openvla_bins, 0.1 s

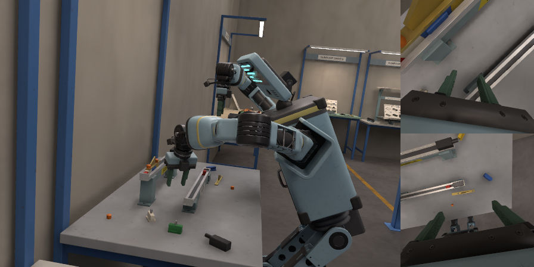R 98 -102 1740, -10 98 16, 15 -14 98, 110. L -92 185 1353, -21 89 40, 90 2 43, 48. Base. Camera 501, 10 -98 -16

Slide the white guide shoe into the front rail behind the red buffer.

128 128 128 128 128 128 255 119 133 107 119 130 125 111 128 128 128
